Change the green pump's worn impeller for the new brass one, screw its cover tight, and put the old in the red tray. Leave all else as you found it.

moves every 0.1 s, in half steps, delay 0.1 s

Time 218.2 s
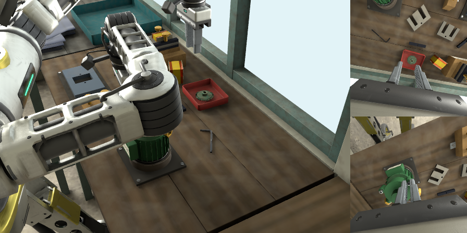C537 R470632432500600500474500597009e489578363 L511617483500600500457500590033e443563508

R500500500500618500500
R500500500500618500500
R500500500500618500500
R500500500500618500500
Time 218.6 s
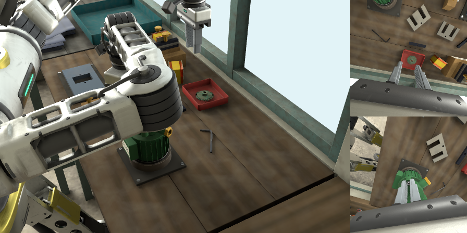C537 R470632432500600500557500582009e489576363 L511617483500600500457500590033e443563508

R500500500500618500500
R501500502500618500500e496478501
R501500502500618500500
R501500502500618500500
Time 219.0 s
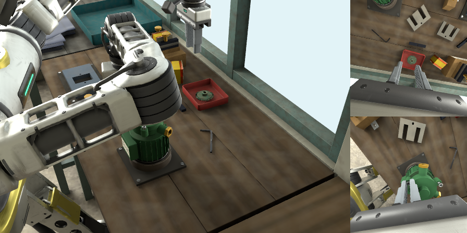C537 R470633432500600500600500508009e488573363 L511617483500600500457500590033e443563508

R501500502500618500500
R501500502500618500500
R501500502499620498500
R501500502499620498500
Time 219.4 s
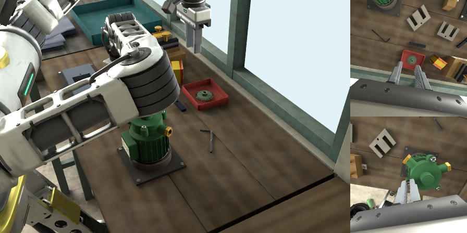C537 R470633432499600500569500428009e488569363 L511617483500600500457500590033e443563508

R500500500500618500500
R500500500500618500500
R500500500500618500500
R500500500500618500500
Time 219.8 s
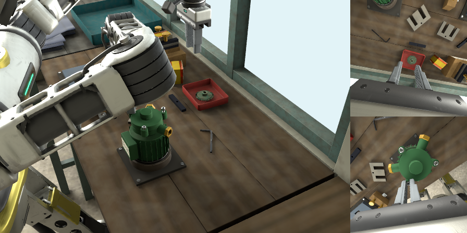C537 R470633432500600500488500401009e486564363 L511618483500600500457500590033e443563508

R500500500500618500500
R500500500499618498500
R500500500500610500500
R500500500500570500500e486478505
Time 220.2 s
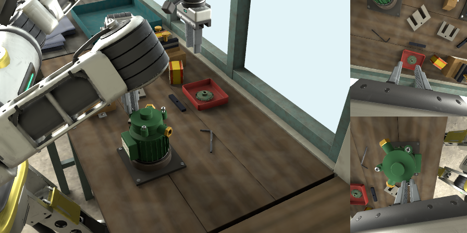C537 R470633432500600500416500446009e483558364 L511618483500600500457500590033e443563508

hold
hold
hold
R500500500500450500510
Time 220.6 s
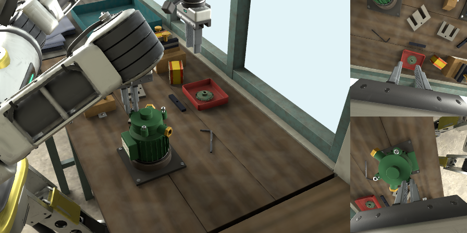C537 R470633432500600500407500464009e482556364 L511618483500600500457500590033e443563508

R500500500500402500506
R501500502500384500500
R500500500500382500500
R500500500500382500500
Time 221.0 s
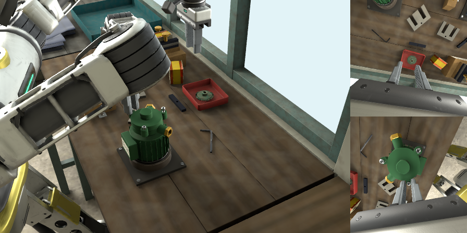C537 R470633432500600500451500413015e484560364 L511617483500600500457500590033e443563508

R500500500500382500500
R500502500500382500500
R500500500500382500500
R500500500500382500500
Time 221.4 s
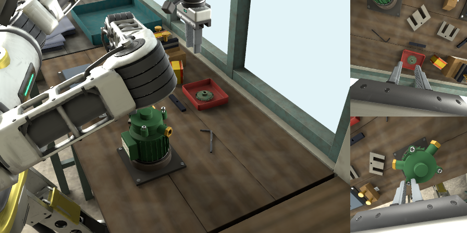C537 R470633432500600500536500407015e486565363 L511617483500600500457500590033e443563508

R500500500500382500500
R500502500500382500500
R500500500502382499500
R500500500500382500500
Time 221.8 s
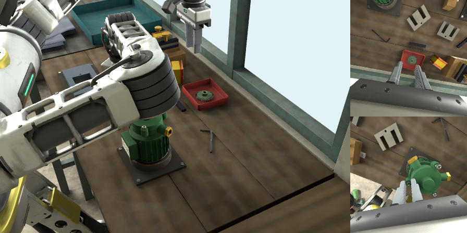C537 R470633432500600500595500468015e488570363 L511618483500600500457500590033e443563508

R500500500500382500500
R500500500500382500500
R500500500500382500500
R500500500500382500500
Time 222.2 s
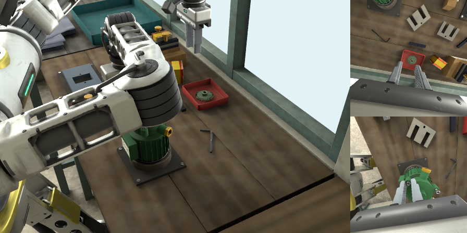C537 R470633432500600500585500553015e489574363 L511618483500600500457500590033e443563508

R500500500500380500500
R500500500500380500500
R500500500500382500500
R500500500500382500500
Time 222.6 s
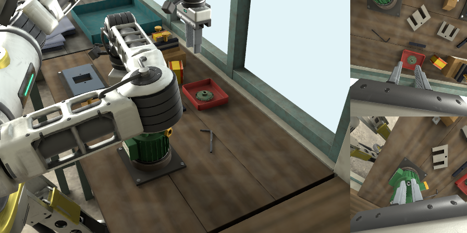C537 R470633432500600500512500599015e489577363 L511618483500600500457500590033e443563508

R500500500500398500485
R500500500500480500500
R500500500500568500500
R500500500500610500500
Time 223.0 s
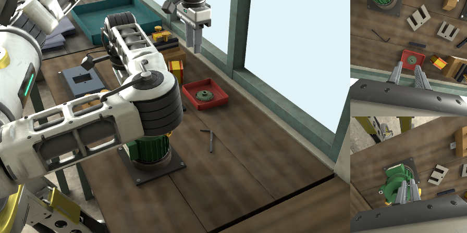C537 R470633432500600500474500596009e489578363 L511617483500600500457500590033e443563508

R500500500500618500500
R500500500500618500500
R500500500500618500500
R500500500500618500500
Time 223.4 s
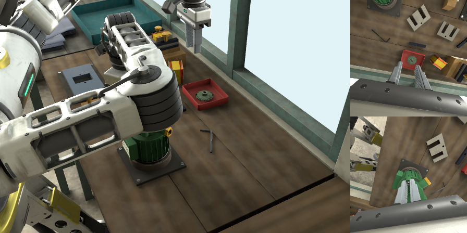C537 R470633432500600500557500582009e489576363 L511617483500600500457500590033e443563508

R500500500500620500500e496478501
R501500502500620500500
R501500502500618500500
R501500502500618500500
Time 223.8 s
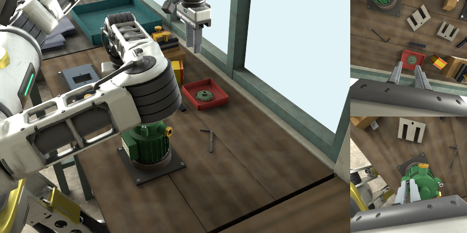C537 R470633432500600500600500507009e488572363 L511617483500600500457500590033e443563508

R501500502500618500500
R501500502500618500500
R501500502500618500500
R501500502499618498500
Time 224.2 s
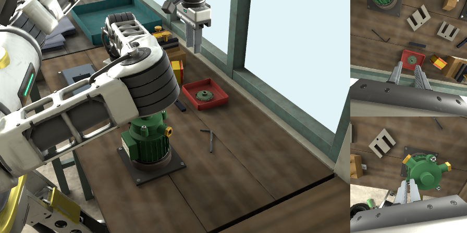C537 R470633432499600500569500428009e487569363 L511617483500600500457500590033e443563508

R501500502499618498500
R500500500500618500500
R498500501500618500500
R498500501500620500500
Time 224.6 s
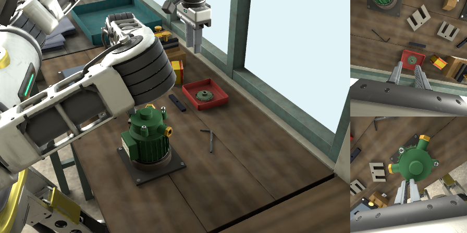C537 R470633432500600500489500401009e486564363 L511617483500600500457500590033e443563508

R498500501500620500500
R500500500500618500500
R501500502500610500500
R500500500500570500500e486476505
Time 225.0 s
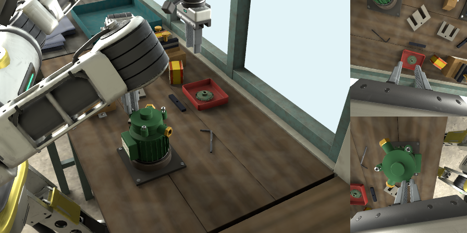C537 R470633432500600500416500445009e483559364 L511618483500600500457500590033e443563508

R502500499500526500500
hold
hold
R502500499500500500510
R502500499500500500507
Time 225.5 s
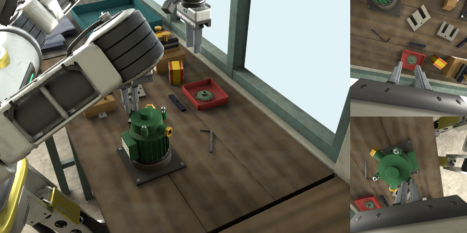C537 R470633432500600500407500464008e482556365 L511618483500600500457500590033e443563508

hold
hold
R498494501
R498486501
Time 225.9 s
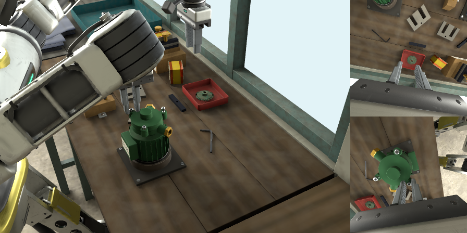C537 R470633432500600500407500464015e482556364 L511618483500600500457500590033e443563508

R501478502500490500500
R503474500500470500500
R507480500500442500505
R512492499500412500500
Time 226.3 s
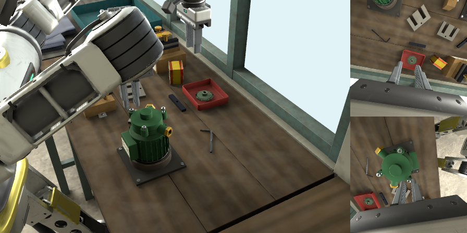C537 R470629432500600500411500455015e482555364 L511618483500600500457500590033e443563508

R514498499500394500500
R514500499502386499500
R513500498502384499500
R512500499500386500500
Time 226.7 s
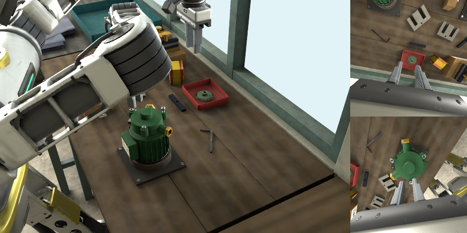C537 R473627432500600500464500407020e485560362 L511618483500600500457500590033e443563508

R513500500499386498500
R514500499500384500500
R514500499500384500500
R514502499500386500500
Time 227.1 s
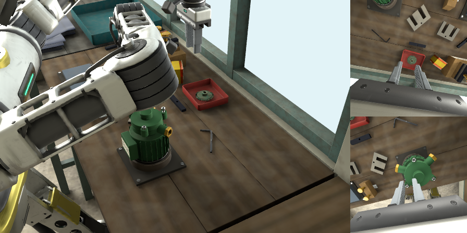C537 R476627432500600500548500412020e487566361 L511618483500600500457500590033e443563508

R513502500500386500500
R513500500500384500500
R514500499502384499500
R514500499502386499500
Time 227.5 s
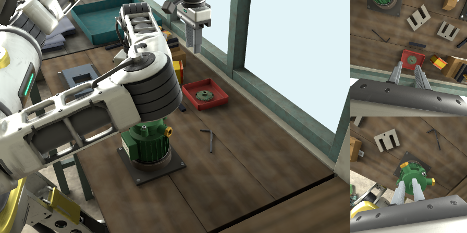C537 R479628432500600499598500479020e489570361 L511618483500600500457500590033e443563508

R513500498500386500500
R512500499500384500500
R513500500500384500500
R514500499500386500500
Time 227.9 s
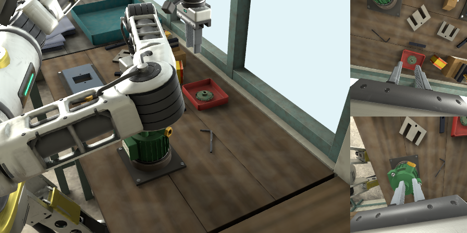C537 R481627432500600500580500560020e490574360 L511618483500600500457500590033e443563508

R514500499500386500500
R514500499500384500500
R513500500500384500500
R513500500500386500500
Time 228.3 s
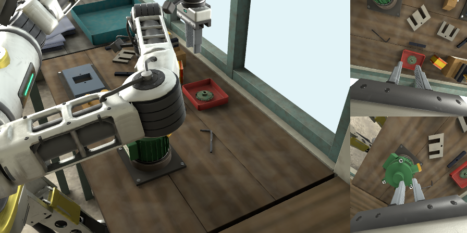C537 R484627431500600500507500600020e490576360 L511618483500600500457500590033e443563508

R513500498500386500500
R513500498500384500500
R514500499500386500500
R513500500502390499500
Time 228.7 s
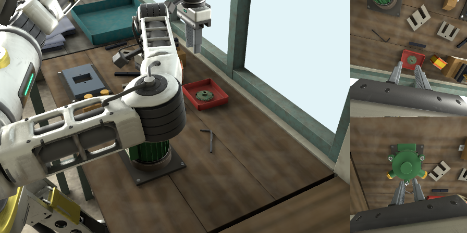C537 R487627431499600500429500570020e491578359 L511618483500600500457500590033e443563508

R510502500502410499500
R507504500499442498500
R503506500499470498500
hold
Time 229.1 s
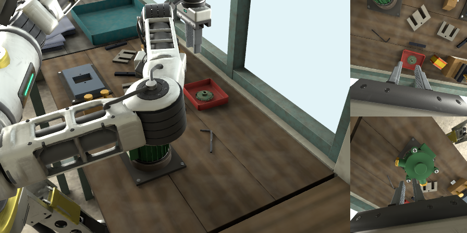C537 R490628431500600500401500513020e491579359 L511617483500600500457500590033e443563508

R500500500500498500500
hold
hold
hold
R500504500500500500495
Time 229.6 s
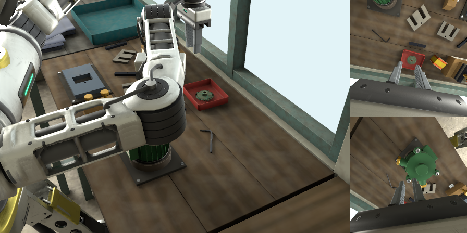C537 R490628431500600500400500508020e491580359 L511618483500600500457500590033e443563508

R499508498
R499510498
R502512499
R502510499
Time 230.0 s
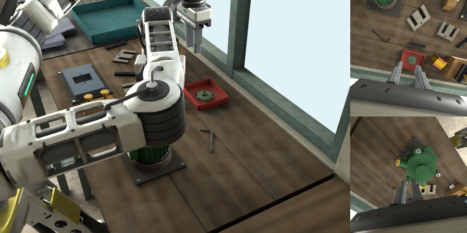C537 R490630431500600500400500508015e491580359 L511617483500600500457500590033e443563508

R500508500
hold
R499502498500500500485
hold
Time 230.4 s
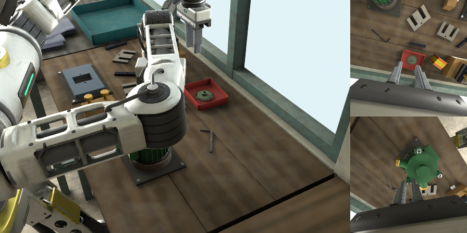C537 R490631431500600500400500508015e491581359 L511618483500600500457500590033e443563508

R500500500
hold
R500500500500508500500
R500500500500548500500
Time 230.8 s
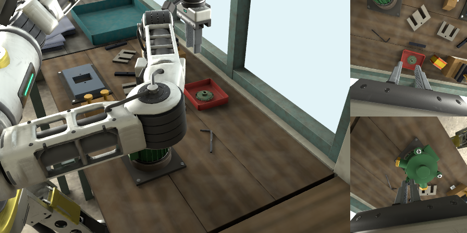C537 R490631431500600500400500509009e491581359 L511617483500600500457500590033e443563508

R500500500500592500500
R500500500500612500500
R500500500500616500500
R500500500500616500500
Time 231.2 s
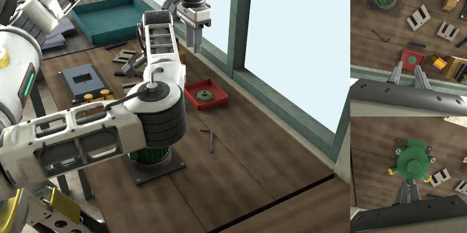C537 R489631431500600500427500569009e491581359 L511618483500600500457500590033e443563508

R500500500500616500500
R502500499500618500500
R502500499500618500500
R502500499500616500500
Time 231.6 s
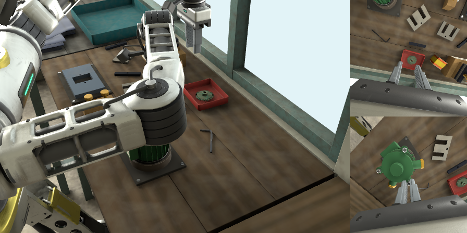C537 R489631431500600500506500600009e491580359 L511618483500600500457500590033e443563508

R502500499500616500500
R502500499500616500500
R502500499500618500500
R502500499500618500500
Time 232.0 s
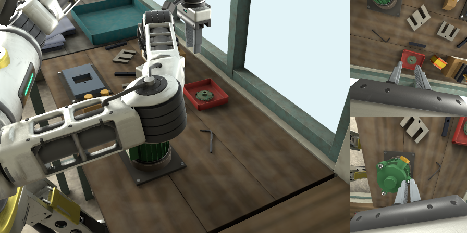C537 R489631431500600500580500560009e491578359 L511618484500600500457500590033e443563508

R502500499500616500500
R502500499499616498500
R502500499499616498500
R502500499500616500500e497482500
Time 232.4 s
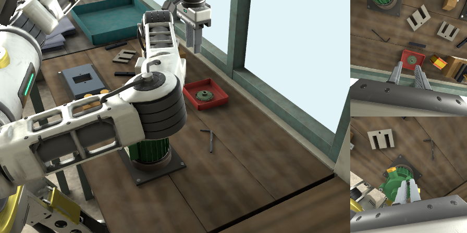C537 R490631431500600500597500477009e491577359 L511618483500600500457500590033e443563508

R502500499500616500500
R500500500500618500500
R500500500500618500500
R500502500500616500500
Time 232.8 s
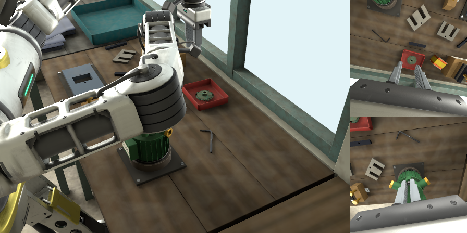C537 R490631431500600501545500411009e490573359 L511618483500600500457500590033e443563508

R500502500498616501500
R500502500498616501500
R500502500500616500500
R500502500500616500500
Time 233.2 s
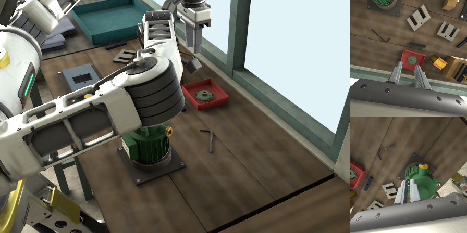C537 R490631431500600500461500408009e489571359 L511617483500600500457500590033e443563508

R500502500500612500500
R500502500500584500500
R500502500500552500500
R500502500500536500500
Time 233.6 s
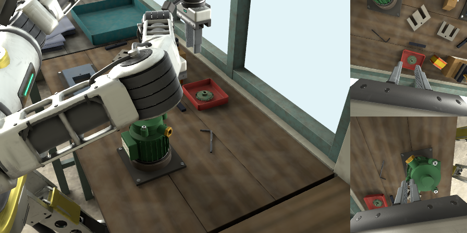C537 R490632431500600500411500455009e488568359 L511617483500600500457500590033e443563508

R500502500500534500500
R500502500500534500500
R497502500498532501500e483462510
R500502500498528501500e463426520
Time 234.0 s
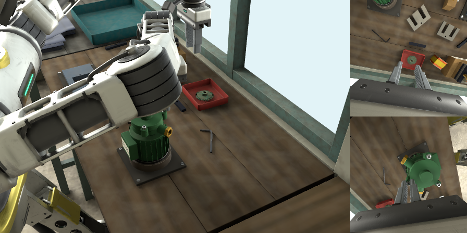C537 R490632431500600500402500480009e488566359 L511618483500600500457500590033e443563508

R500502500500516500500
Re488478507
hold
hold
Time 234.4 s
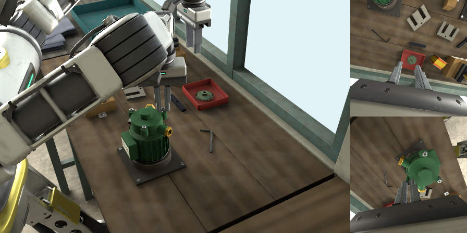C537 R490632431500600500401500490009e483556362 L511617483500600500457500590033e443563508

R500500500500450500510
R500500500500402500506
R500500500500384500500
R501500502500382500500
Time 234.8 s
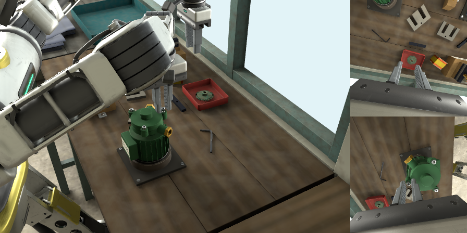C537 R489632431499600500416500446015e484558361 L511618483500600500457500590033e443563508

R503500500502382499500
R502500499502382499500
R500500500500382500500
R498500501499382498500
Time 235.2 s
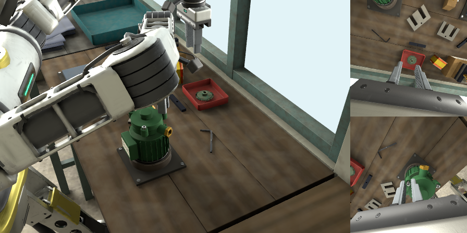C537 R490632431500600500488500401015e487563360 L511617483500600500457500590033e443563508

R500500500500382500500
R500500500500382500500
R500500500500382500500
R500500500500382500500
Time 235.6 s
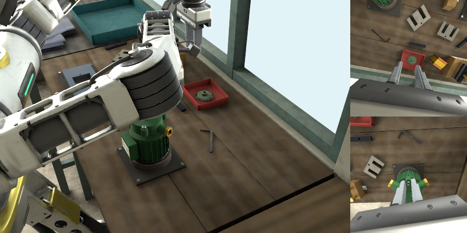C537 R490632431500600500569500427015e488568359 L511617483500600500457500590033e443563508

R500500500500382500500
R500502500500382500500
R500500500500382500500
R500500500500382500500
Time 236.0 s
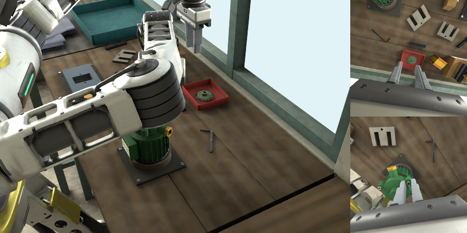C537 R490632431500600500600500507015e489572359 L511617483500600500457500590033e443563508

R500500500500382500500
R500500500500382500500
R500500500501382502500
R500500500500382500500
